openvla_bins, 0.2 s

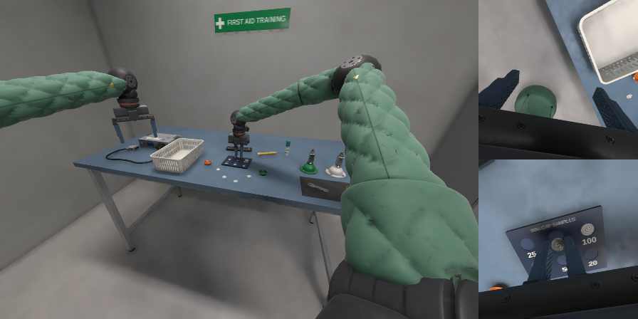R -2 -28 927, 0 89 45, 94 15 -29, 19. L -415 -93 663, 0 89 46, 81 -26 52, 110. Camera 441, 0 -89 -46

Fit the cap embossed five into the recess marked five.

128 128 128 128 128 128 35 128 128 127 128 128 128 255
